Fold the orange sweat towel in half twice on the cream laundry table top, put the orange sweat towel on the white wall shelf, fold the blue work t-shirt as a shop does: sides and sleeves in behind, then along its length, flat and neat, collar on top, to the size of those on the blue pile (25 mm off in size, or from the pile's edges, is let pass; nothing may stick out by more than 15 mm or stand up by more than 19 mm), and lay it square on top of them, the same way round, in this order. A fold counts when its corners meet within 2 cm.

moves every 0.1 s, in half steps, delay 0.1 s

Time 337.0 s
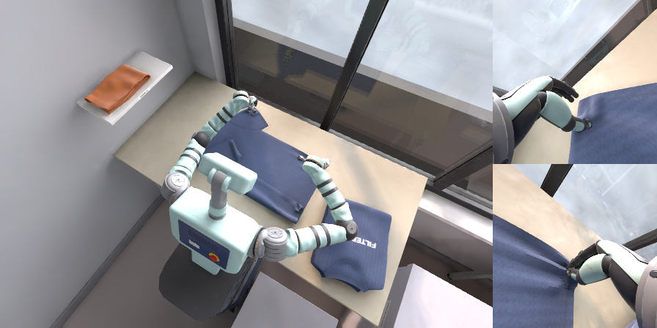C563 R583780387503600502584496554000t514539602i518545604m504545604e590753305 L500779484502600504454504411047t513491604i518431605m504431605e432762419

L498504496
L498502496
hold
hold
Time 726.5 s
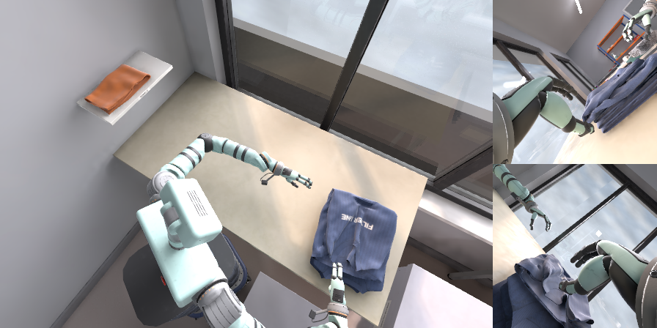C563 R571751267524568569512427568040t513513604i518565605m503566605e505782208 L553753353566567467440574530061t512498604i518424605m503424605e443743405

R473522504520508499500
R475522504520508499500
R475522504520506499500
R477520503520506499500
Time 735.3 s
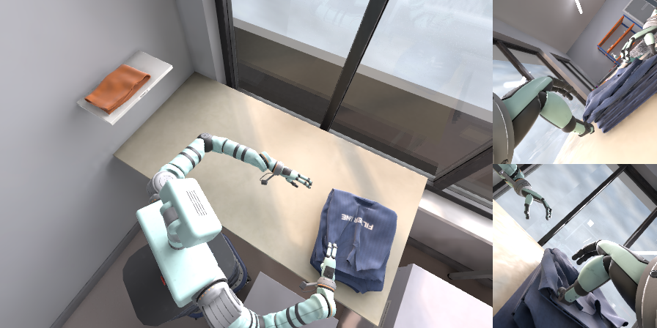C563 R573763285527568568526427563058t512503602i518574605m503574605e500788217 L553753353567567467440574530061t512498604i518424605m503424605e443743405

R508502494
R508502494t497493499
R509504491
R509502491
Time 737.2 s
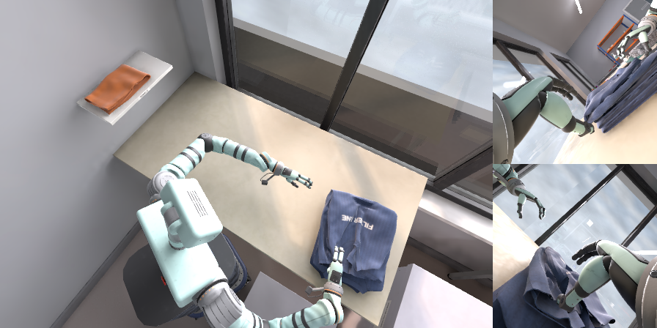C563 R577758281527568568526427563066t508495601i518574605m503574605e505785213 L553753353566567467440574530061t512498604i518424605m503424605e443743405

R505470484491504504500t504507503
R512470479490502503500t502503501e529474481
R518470473490504503500e531470482
R523472471491504504500e532466479
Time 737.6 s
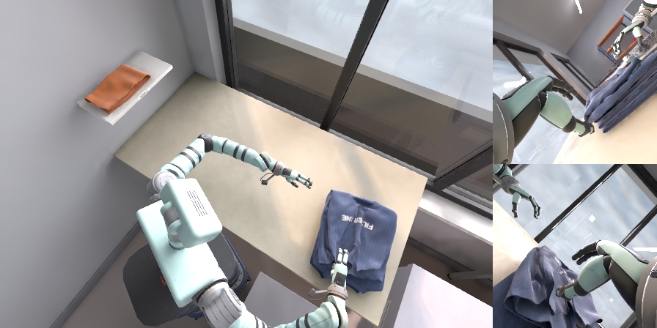C563 R579752278527573563529432567058t513504604i518574605m503574605e510779208 L553753353566567467440574530061t512498604i518424605m503424605e443743405

R526474471489504505500e530462480
R528480471489504505500
R530486474491504504500
R531492478490504503500
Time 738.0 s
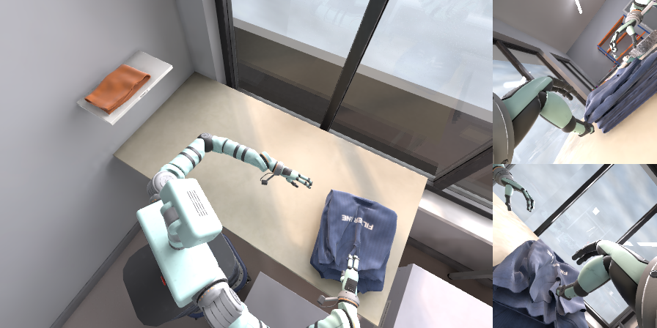C563 R585747271525579556534439571057t513504604i518574605m503574605e516771203 L553753353567567467440574530061t512498604i518424605m503424605e443742405

R532494479490504503500
R533496481492504502500
R534496483495504503500
R536496482493504504500
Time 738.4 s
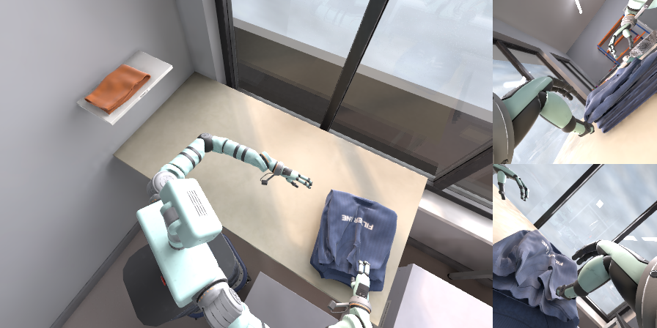C563 R593747266524583550538444574057t513504604i518574605m503574605e521765202 L553753353566567467440574530061t512498604i518424605m503424605e443743405

R536496482492504502500
R536496482492504502500
R538496483492504502500e528478515
R538496483493504504500e528478520
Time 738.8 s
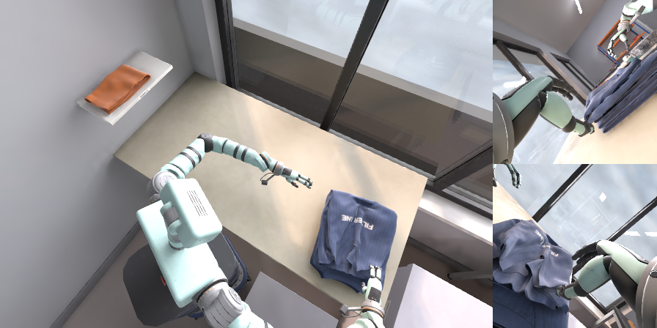C563 R601747262523586545541450576057t513504604i518574605m503574605e526760202 L553753353566567467440574530061t512498604i518424605m503424605e443743405

R538496483493504504500
R536496482494504501500
R536496482494504501500
R534496483492502502500
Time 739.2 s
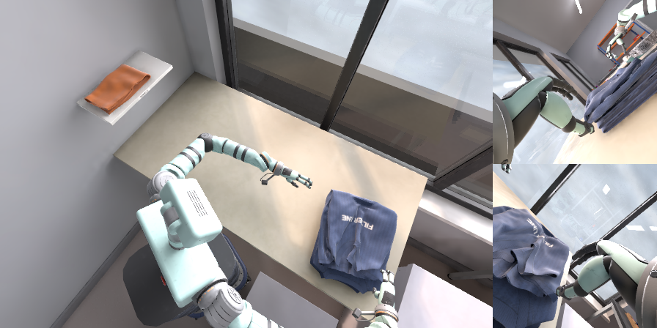C563 R611747258522589540544454577057t513504604i518574605m503574605e532754205 L553753353566567467440574530061t512498604i518424605m503424605e443743405

R534498483
R532498484
R530498485
R530500483
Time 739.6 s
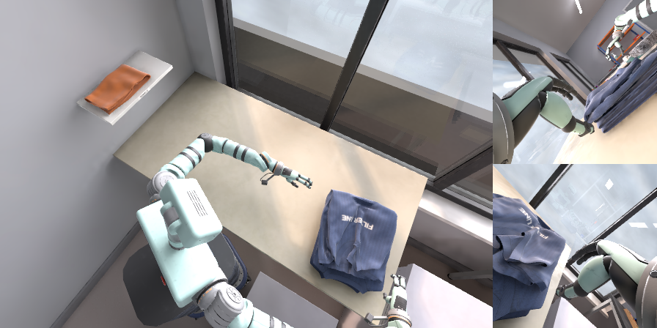C563 R619748254521591537545458579057t513504604i518574605m503574605e536748209 L553753353566567467440574530061t512498604i518424605m503424605e443743405

R528502484
R527502487
R527502487
R526502485
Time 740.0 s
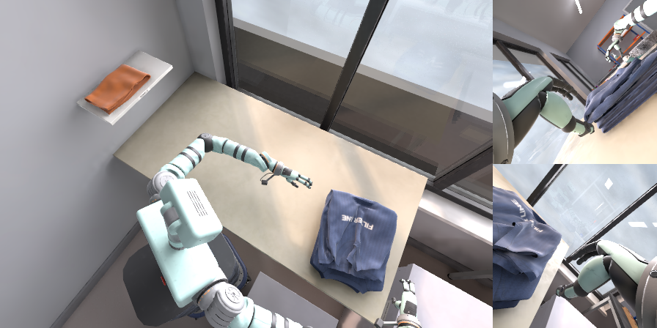C563 R626749250521590537545457579057t513504604i518574605m503574605e540743213 L553753353566567467440574530061t512498604i518424605m503424605e443743405

R524500486499502498500
R519500488
R508498494
R499496498
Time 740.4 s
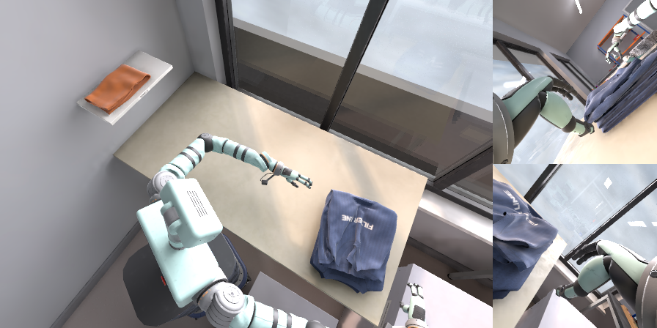C563 R632750247521590537545457578057t513504604i518574605m503574605e544736218 L553753353566567467440574530061t512498604i518424605m503424605e443743405

hold
hold
R496496502
hold
hold
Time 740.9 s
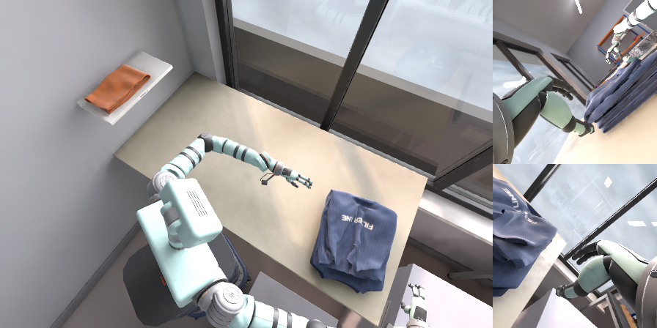C563 R633750247522590537545457578057t513504604i518574605m503574605e545735218 L553753353566567467440574530061t512498604i518424605m503424605e443743405

Le508472507
hold
Le507472505
hold
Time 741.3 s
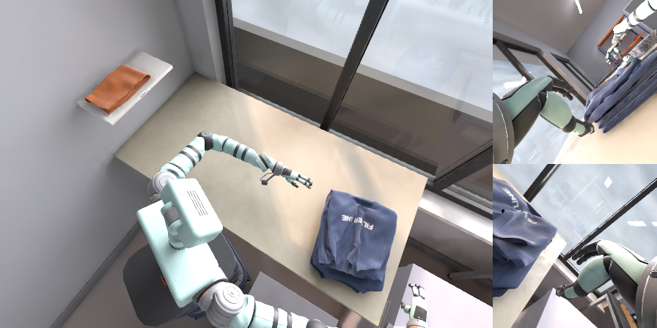C563 R633750247522590537545457578057t513504604i518574605m503574605e545736218 L553753353567567467440574530061t512498604i518424605m503424605e444740406

hold
Le507484501
hold
hold
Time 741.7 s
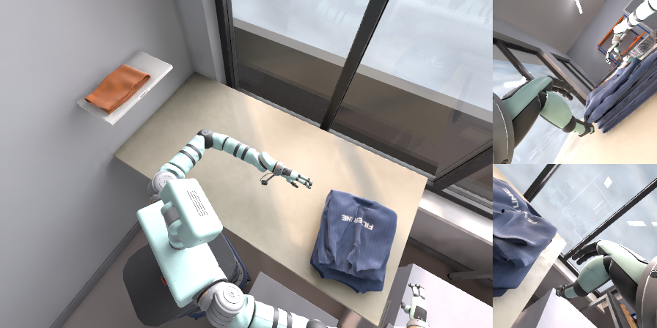C563 R633750247522590537545457578057t513504604i518574605m503574605e545736218 L553753353567567467440574530061t512498604i518424605m503424605e444736407

hold
Le506488499
hold
hold
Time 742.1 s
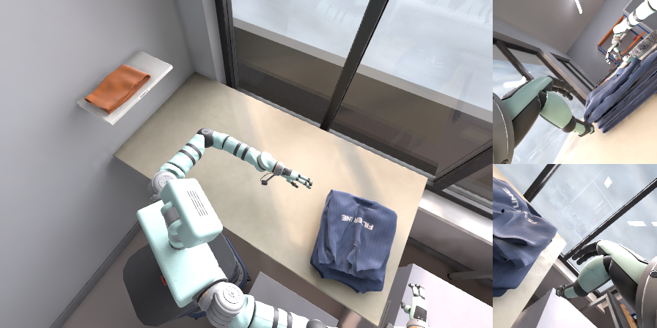C563 R633750247522590537545457578057t513504604i518574605m503574605e545736218 L553753353567567467440574530061t512498604i518424605m503424605e444734407

hold
R494496501t500502500i500499500m500499500 L496496497t500499500i500502500m500501500
R489496501502500499500t500503500 L494496487500498500500t500495500i500505500m500505500
R487498500505498497500t500508500i500495500m501497500 L490494476500494500500t500497500i500502500m500502500
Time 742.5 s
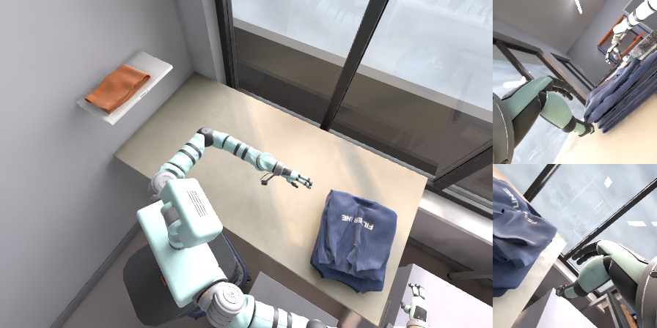C563 R633750247522590537545457578057t513504604i518574605m503574605e544736218 L553753353567567467440574530060t512497604i518425605m503424605e444734407

R485500501507498496500t500502500i500499500m500499500 L489492470499492498500t500494500i500504500m500502500
R483502502507498496500t500508500i500495500m500497500 L488492468499492498500t500498500i500502500m500502500
R481502503507496496500t500499500i500499500m500498500 L488492468501490497500t500495500i500504500
R481500503509496496500m500499500 L489492465501490497500t500499500i500500501
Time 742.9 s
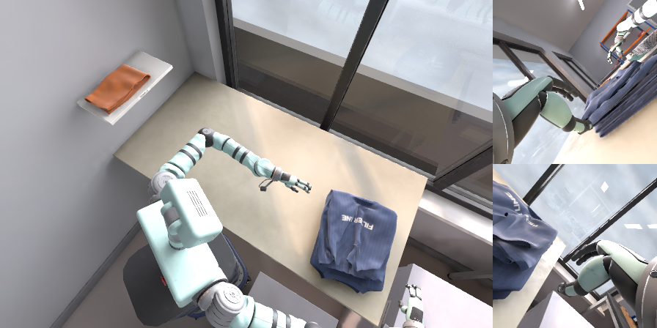C563 R631751247523588541543453577049t513510604i518571605m503572605e542741215 L551753347569566470439575527051t512492604i518429605m503428605e446734406

R482500504509498496500i500501500 L490494462499490498500i500499500
R484500504509498496500i500501500 L492494462499490498500t500501500
R482502504510496497500 L492494462499490498500t500501500
R483502506510496497500 L492494462499488498500
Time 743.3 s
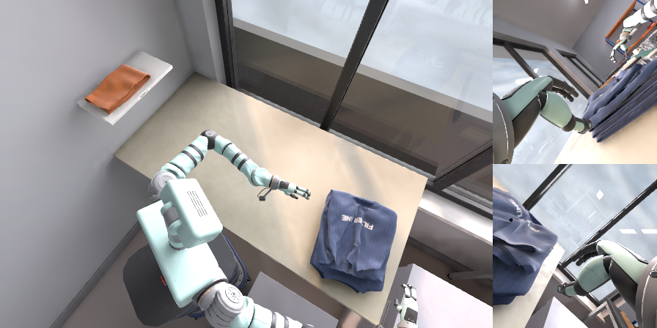C563 R628752248525585547540447575049t513509604i518570605m503571605e540746213 L550752339572565476438576522049t512491604i518430605m503429605e449736404

R483502506509496496500 L494494461501488497500
R481502507509496496500 L496494460501488497500e530516474
R481502507509498496500 L497496459498488496500e530518471
R483500506509498496500 L497496459498488496500e529524468
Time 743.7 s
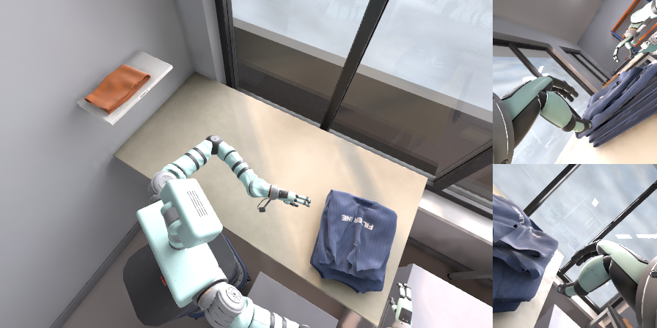C563 R624753249526580554536441572049t513508604i518570605m503571605e537751213 L549751330574564482438577516050t512492604i518429605m503429605e454740399

R483502506509496496500 L498496461501490497500e527526464
R482502509511496495500 L498496461501490497500e528526462
R482502509511496495500 L500498460499490498500e527524460
R484502508509496496500 L503498461499490498500e526522458
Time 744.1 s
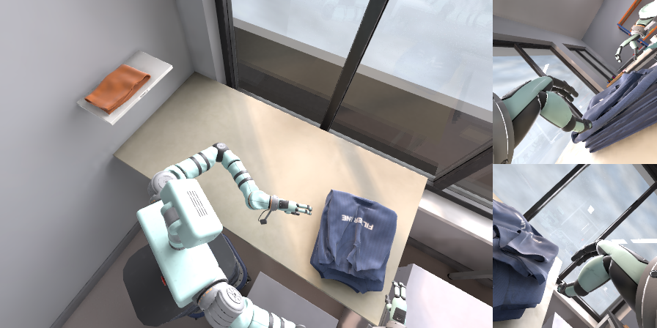C563 R621754251528575560533434568049t513508604i518570605m503571605e534757213 L550751321577563488438578511050t512492604i518429605m503429605e461745391

R482502509509496496500 L505498462501490497500
R483502511510496497500 L505498460501490497500
R485500510509498496500 L505498462499492498500
R486502512511498495500 L507500461499492498500
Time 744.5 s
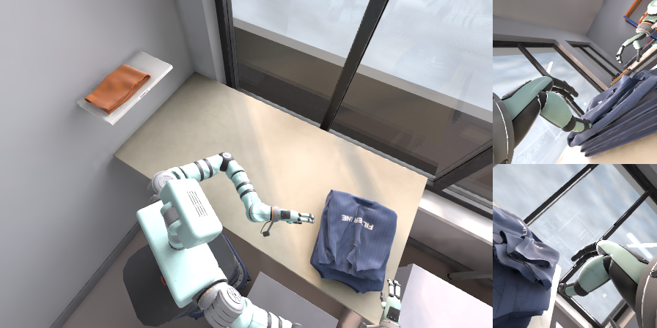C563 R618755253528570566529428564049t513508604i518570605m503571605e532761213 L551751313579562494439579506050t512492604i518429605m503429605e466750382

R487500515511496495500 L508502462499492498500e522512451
R488500517509496496500 L510502462499492498500e522508454
R488500517507496496500 L511500463501492497500e521508452
R488502517510496497500 L510500466501492497500e516508452
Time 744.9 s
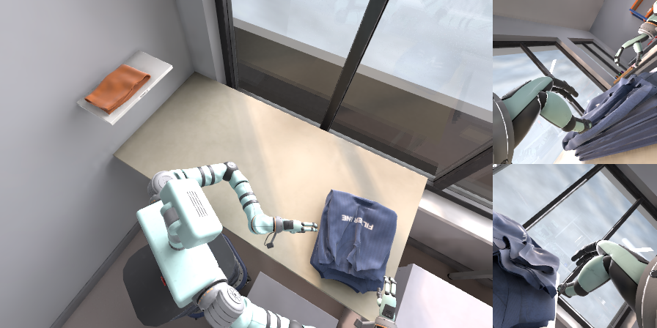C563 R616756256529563572524423558049t513508604i518570605m503571605e530766216 L555752303579561499439579501050t512492604i518429605m503429605e472754368

R491500518509498496500 L510500466499492498500e514506453
R491500518507498496500 L511502468499492498500
R491500518507498496500 L512502470499494498500
R491500518507498496500 L513502471499494498500
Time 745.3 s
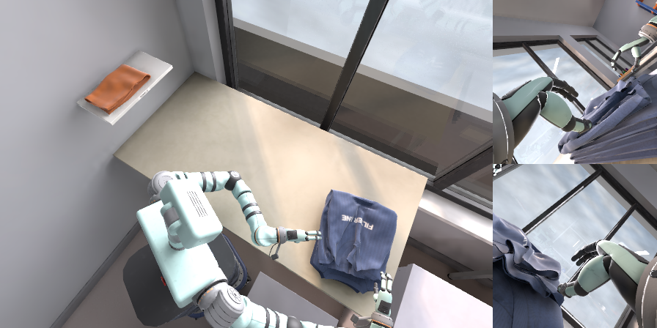C563 R614757260529558576522419554049t513508604i518570605m503571605e529768219 L557753296580560504440580498050t512492604i518429605m503429605e474756360

R493498517507498496500 L513500473499494498500
R494498514507498496500 L510500475500494500500e514486466
R496498509504498498500 L504500485e512484483
Le504492496
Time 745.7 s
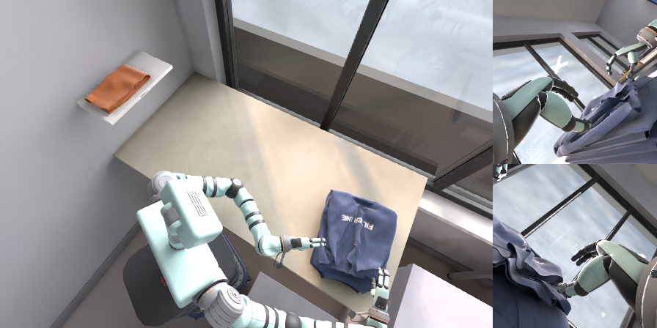C563 R613758263530553579519415550049t513508604i518570605m503571605e528770222 L561754290580559508441581494050t512492604i518429605m503429605e476755352

R496496502
hold
hold
hold
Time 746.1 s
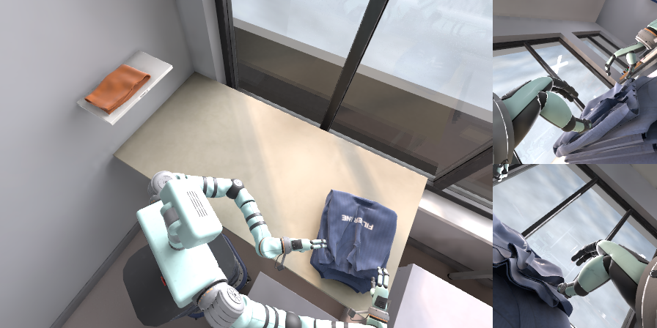C563 R613758264529553580519415550049t513508604i518570605m503571605e528770222 L561754290580559508441580494050t512492604i518429605m503429605e477754351

R497496504 L506498499500502504500
R498498510 L515498499501504511500e515472499
R499498512 L517498498500504513500e519464502
R500498509 L517500498497504513500e515466499
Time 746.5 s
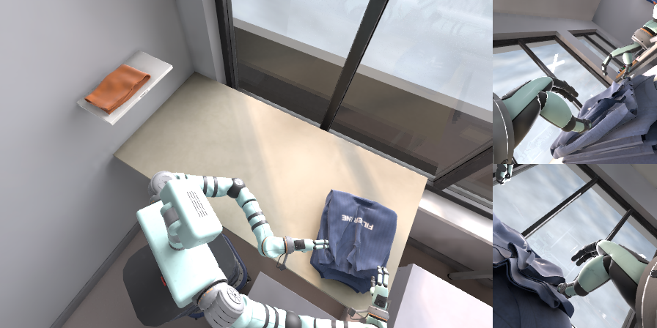C563 R614758265529553580519415550049t513508604i518570605m503571605e528770222 L564755290577563507437577496050t512492604i518429605m503429605e478752351

R500500509 L516500496499504512500e514468497
R498498510 L514500497499504512500e514468497
R499498512 L514500497499504512500e512470496
R501498511 L515498499498504510500e511468495
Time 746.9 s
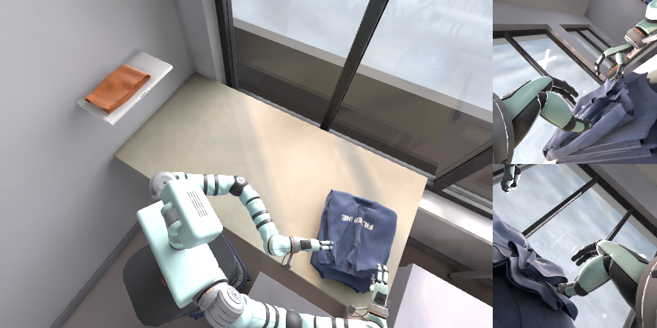C563 R614759267529553580519415550049t513508604i518570605m503571605e529770224 L568756289571570504430571497050t512492604i518429605m503429605e481745351

R500498509 L513500500500502509500e511468495
R500498509 L513500500500502509500e510470493
R501498511 L514500497499504507500e509472491
R499498512 L515500499499502507500e509474491
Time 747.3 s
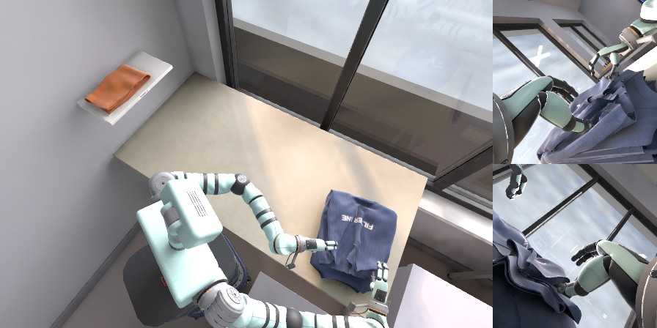C563 R615759269529553580519415550049t513508604i518570605m503571605e529770225 L572757288566575502425566498050t512492604i518429605m503429605e483738350

R499498512 L513502500499502507500e508476489
R501496511 L513502500500502504500e507476487
R501496511 L513500500500502504500e506476486
R498498510 L515502499500502504500e505480484
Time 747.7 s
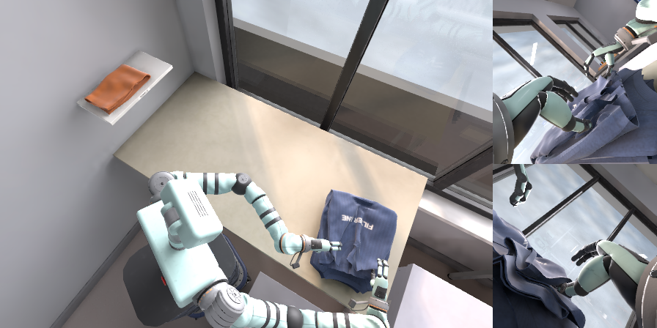C563 R616760272529553580519415550049t513508604i518570605m503571605e530769227 L575759288562578501422562499050t512492604i518429605m503429605e485732348

R499496512 L515502499500502504500e505480482
R499496512 L513502500500502504500e505482482
R501496511 L512500501
R501496511 L512500501
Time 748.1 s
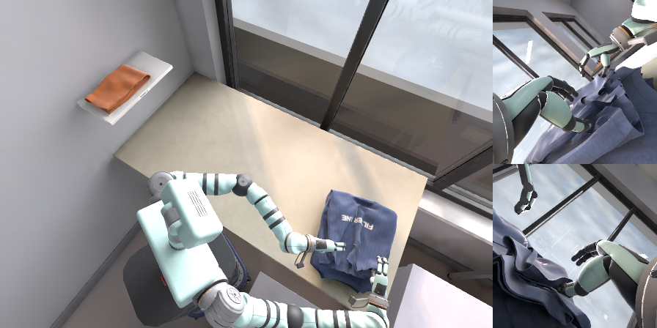C563 R616760274529553580519415550049t513508604i518570605m503571605e530769228 L579760288560580500420560500050t512492604i518429605m503429605e486728345

R502496513 L511498499
R500496513 L508498498500500500500
R499496512 L506498499
R501496511 L507496501
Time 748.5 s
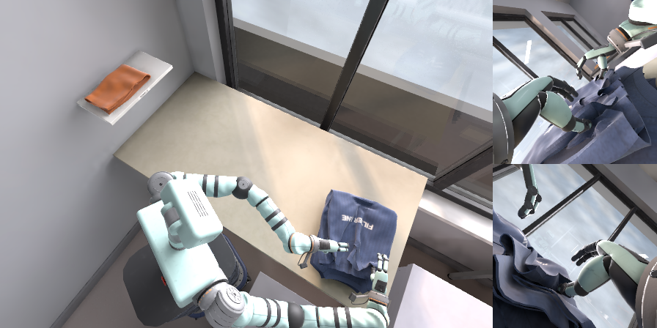C563 R617760277529553580519415550049t513508604i518570605m503571605e531769230 L582761287559581500419559500050t512492604i518429605m503429605e486728342

hold
L498496501500500500500
hold
L496496500
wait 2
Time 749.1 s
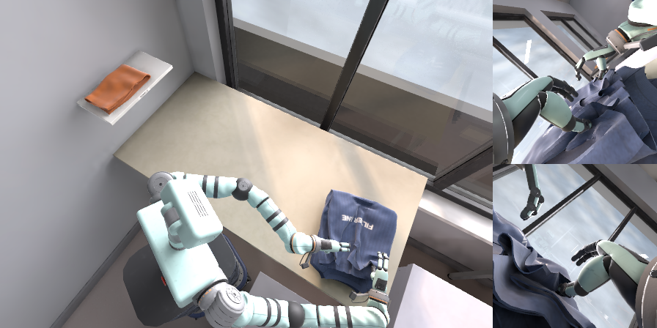C563 R618760277529553580519415550049t513508604i518570605m503571605e532768231 L583761287559581500419559500050t512492604i518429605m503429605e486728341

hold
R495494503
hold
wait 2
R499496503492498502500
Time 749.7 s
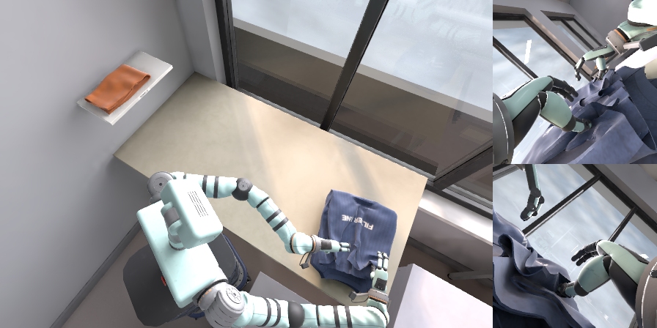C563 R618760278529553580519415550049t513508604i518570605m503571605e531769231 L583761287559581500419559500050t512492604i518429605m503429605e486728341

R498496505482498504500m500499500 Li500501500
R498496505481500507500 L498496501
R498496505481500507500t500501500 Lt500499500e501488493
R498496505481500507500 L496498502m500501500
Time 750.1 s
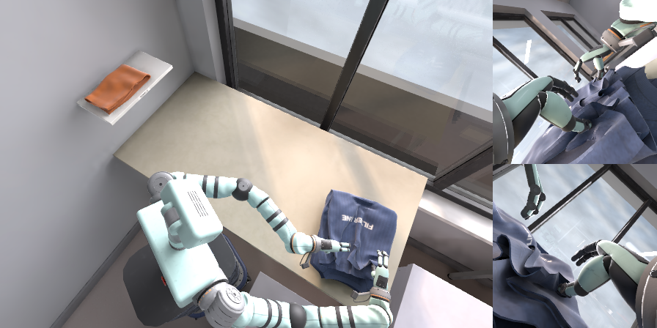C563 R618761279526563573521423559049t513508604i518570605m503570605e533767229 L584761287559581500419559500050t512492604i518430605m503429605e486728340

R498498505481500507500i500499500 Li500501500m501500500e501488493
R498498505483500506500m500499500 Lm500502500
R497498504485500505500m501500500 Lt500499500i500501500m500502500
R499496503488500504500t500505500i500497500m500498500 L496498500499500503500t500495500i500503500
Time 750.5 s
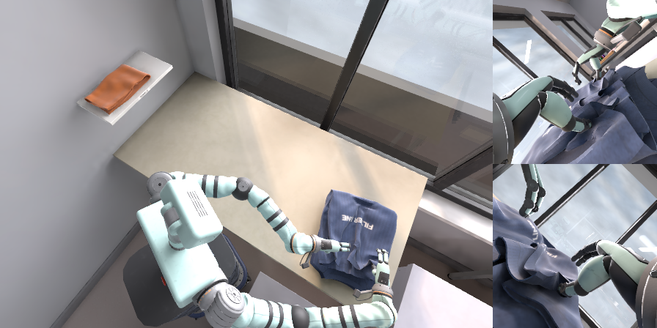C563 R618761279523574564525433569048t513509604i518570605m503570605e535763227 L584761287559581500419559500048t513491604i518431605m503430605e487725340

R497496504490500503500t500502500i500498500 Lt500498500i500502500m500502500
R496498502492500502500t500505500i500497500 L494496501500500500500t500495500i500503500m500502500
Rt500501500i500499500m500498500 L494496501t500499500i500501500
R496496500498500501500t500504500i500497500 Lt500496500i500503500
